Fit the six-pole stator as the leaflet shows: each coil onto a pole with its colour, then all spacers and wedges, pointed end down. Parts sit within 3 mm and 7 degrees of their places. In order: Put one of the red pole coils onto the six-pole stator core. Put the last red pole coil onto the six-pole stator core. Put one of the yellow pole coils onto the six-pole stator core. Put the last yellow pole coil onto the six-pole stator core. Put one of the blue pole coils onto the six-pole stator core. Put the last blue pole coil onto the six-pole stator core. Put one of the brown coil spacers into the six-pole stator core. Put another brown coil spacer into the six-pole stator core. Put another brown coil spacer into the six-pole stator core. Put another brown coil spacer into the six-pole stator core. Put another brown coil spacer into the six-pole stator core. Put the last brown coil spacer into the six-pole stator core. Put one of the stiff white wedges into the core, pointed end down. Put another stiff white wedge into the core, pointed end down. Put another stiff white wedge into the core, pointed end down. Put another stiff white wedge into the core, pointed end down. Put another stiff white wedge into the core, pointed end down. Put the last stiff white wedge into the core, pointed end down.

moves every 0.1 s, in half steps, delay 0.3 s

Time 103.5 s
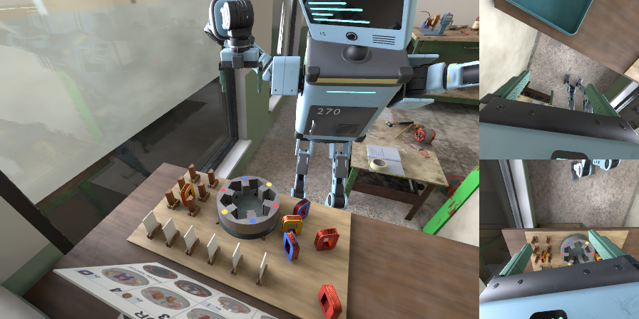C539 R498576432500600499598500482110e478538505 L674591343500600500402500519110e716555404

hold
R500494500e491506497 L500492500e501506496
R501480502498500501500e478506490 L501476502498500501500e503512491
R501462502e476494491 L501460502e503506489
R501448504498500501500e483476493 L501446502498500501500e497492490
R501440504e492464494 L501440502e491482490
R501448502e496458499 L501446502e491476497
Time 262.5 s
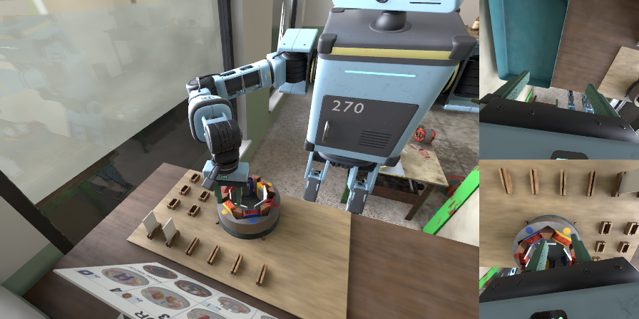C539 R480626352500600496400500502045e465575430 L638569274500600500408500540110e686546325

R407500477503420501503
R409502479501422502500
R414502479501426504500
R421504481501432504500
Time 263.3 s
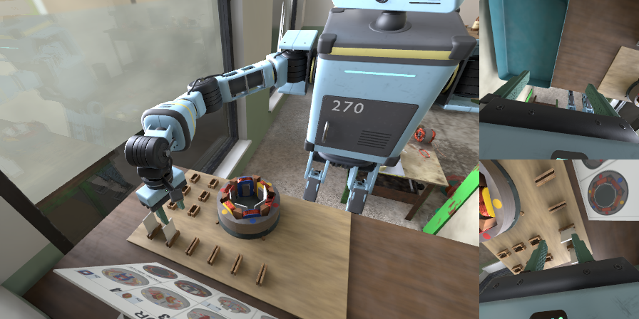C539 R443627344501600500452500412048e470572416 L638569274500600500408500540110e686546325

R497506499
R499500498500500500500
hold
R500500500
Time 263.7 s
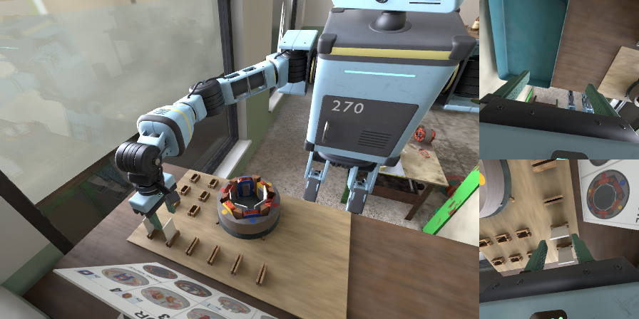C539 R440630343500600499460499408048e471573414 L638569274500600500408500540110e686546325

hold
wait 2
R500512500
R500524500
R500528500
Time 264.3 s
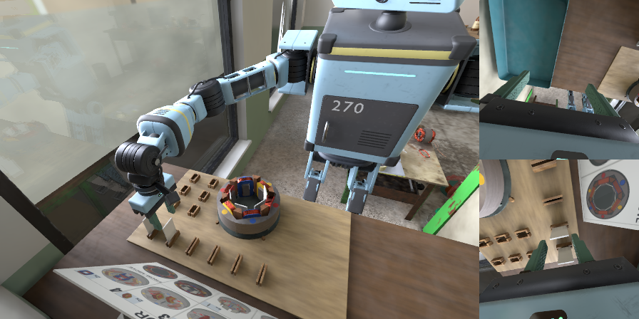C539 R440630343500600499460499408048e471573414 L638569274500600500408500540110e686546325

R500524500
R500514500
hold
R500500500
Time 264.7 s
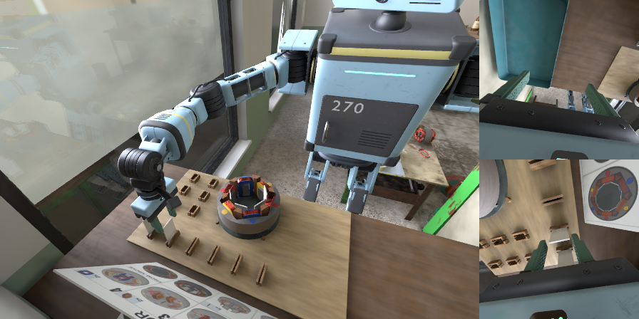C539 R440636343500600499460499408048e471576414 L638569274500600500408500540110e686546325

R500500500500498500482
hold
hold
hold
hold
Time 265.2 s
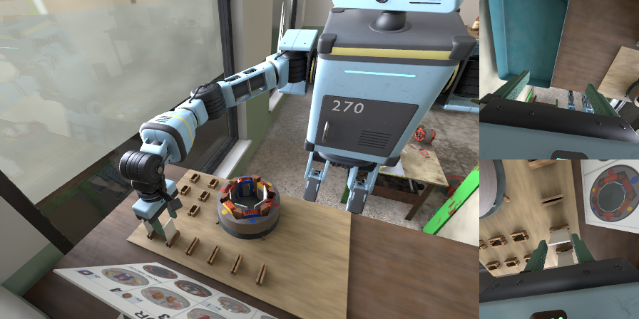C539 R440636343500600499461499408040e471576414 L638569274500600500408500540110e686546325

hold
R500482500
R500458500
R500430500
R501412502
R505402503500502500500
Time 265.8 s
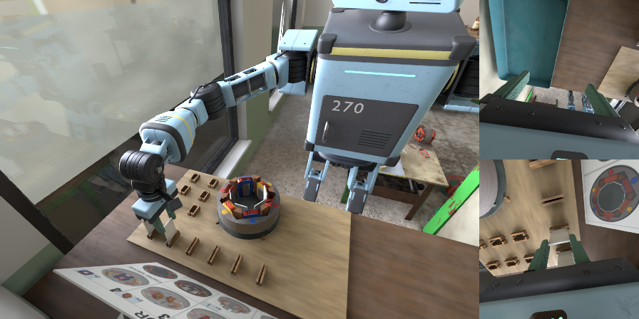C539 R440634343500600499461499408039e471574414 L638569274500600500408500540110e686546325

R513408506500504500500
R534430521500510500500e483470533
R556458539501516497500e474484557
R574482554501522497500
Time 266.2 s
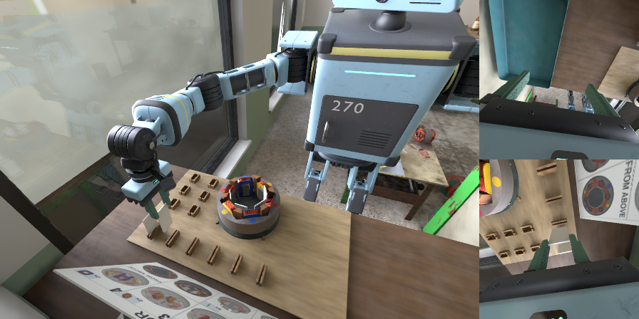C539 R441615343500600499460499408039e469566416 L638569274500600500408500540110e686546325

R586498561499526498500
R593498561499526498500
R595502562501526496500
R593502563501528496500
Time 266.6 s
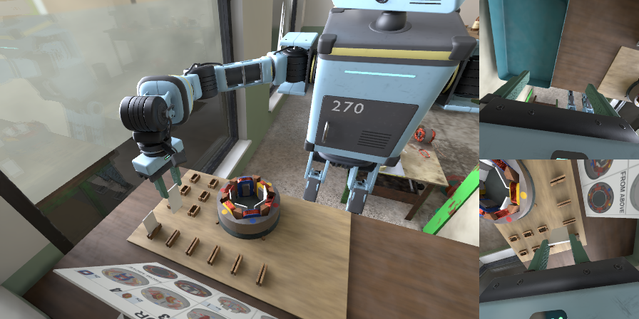C539 R454607352500600499448499414039e464565430 L638569274500600500408500540110e686546325

R593502563499528496500
R591502561499528496500
R586510559499526498500
R566528548499520498500
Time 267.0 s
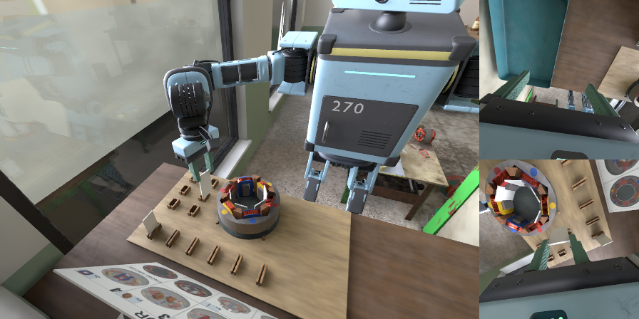C539 R474606365500600498432499426039e461566443 L638569274500600500408500540110e686546325

R543544537499514498500
R520546523
R506536511
R499520504
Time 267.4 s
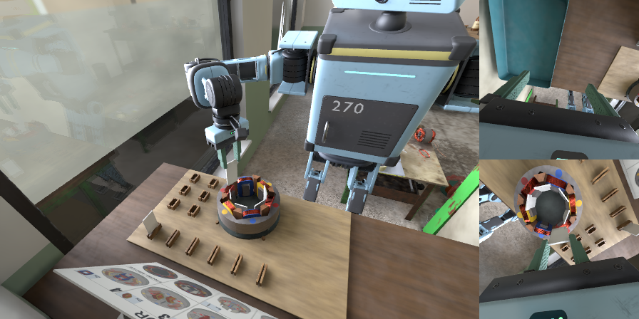C539 R490610377501600496421498438039e461567450 L638569274500600500408500540110e686546325

hold
hold
hold
hold
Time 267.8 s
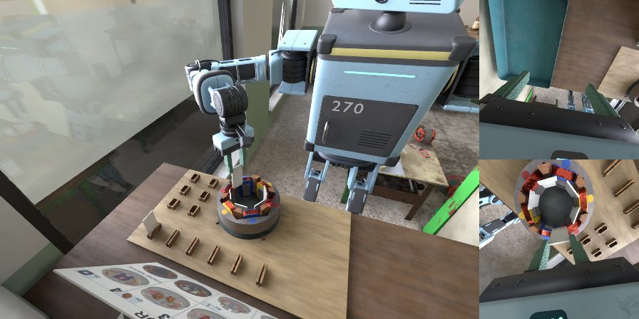C539 R491617379501600497420499440039e461568452 L638569274500600500408500540110e686546325

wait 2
R498502501501500497500
R496504501
R497508503499500498500
R500512500
R502516499
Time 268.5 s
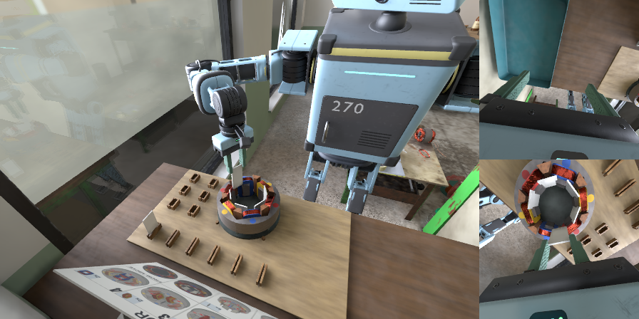C539 R491617379502600497420500440039e461568452 L638569274500600500408500540110e686546325

R500522500
R500534500
R500544500e502506499
R500548500e502506499
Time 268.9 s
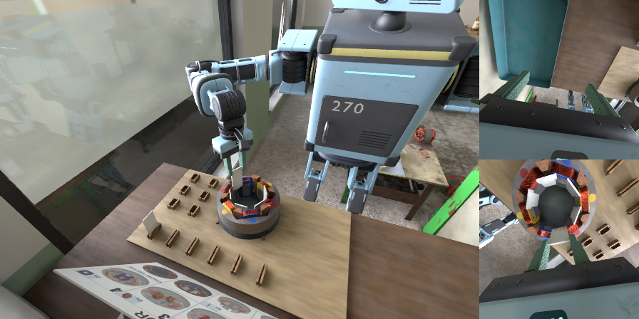C539 R491620379503600497420500440039e461569453 L638569274500600500408500540110e686546325

R500546500
R500540500
R500528500
R500514500
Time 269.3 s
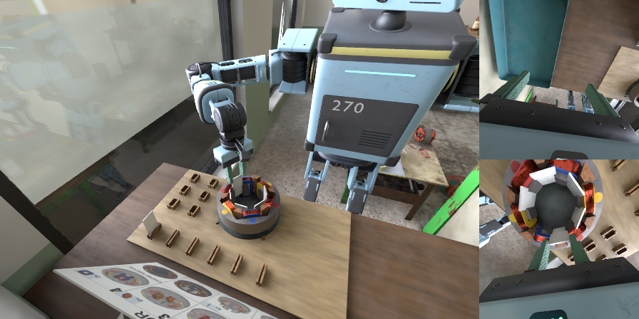C539 R491630379503600497420500440039e461571453 L638569274500600500408500540110e686546325

hold
hold
hold
hold
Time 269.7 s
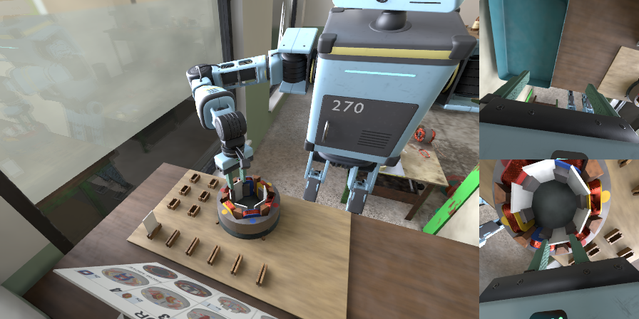C539 R491634379503600497420500440039e461572453 L638569274500600500408500540110e686546325

R500500500500500500510
R500500500500500500506
hold
hold
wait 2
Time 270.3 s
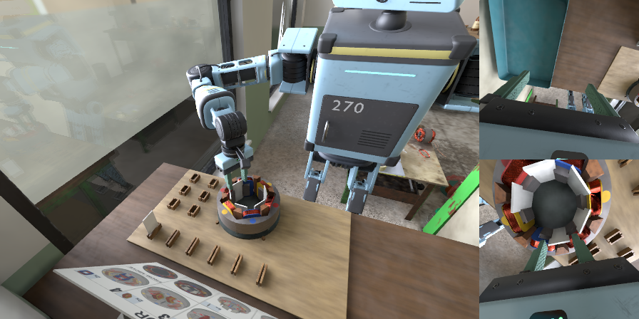C539 R491634379503600497420500440045e461572453 L638569274500600500408500540110e686546325

hold
R500482500
R495466497
R481460492500496500500
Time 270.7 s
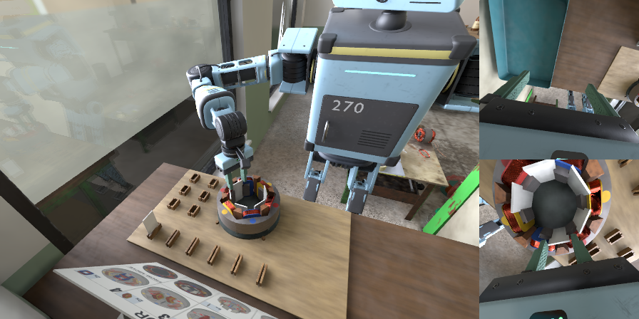C539 R491634379503600497420500440045e461572453 L638569274500600500408500540110e686546325

R461468483500490500500
R434482471503486501500
R414496460503482501500
R404502457501478502500
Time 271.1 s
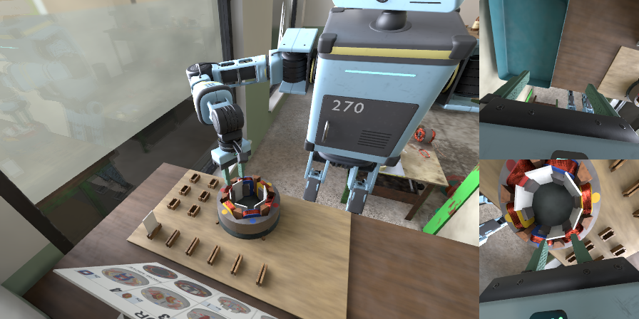C539 R486627378503600497422500437045e461570453 L638569274500600500408500540110e686546325

R403502458501478502500
R401502458501478502500
R400502456501478502500
R399502454499478504500
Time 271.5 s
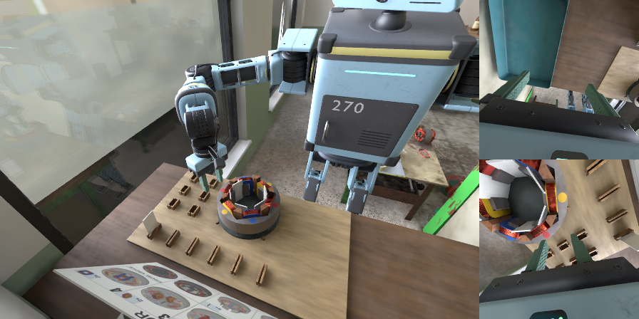C539 R467626369503600498432501426045e461571447 L638569274500600500408500540110e686546325

R401500454499478504503e510494438
R407500458501480502500
R411500459501480502500
R424502465499482504500
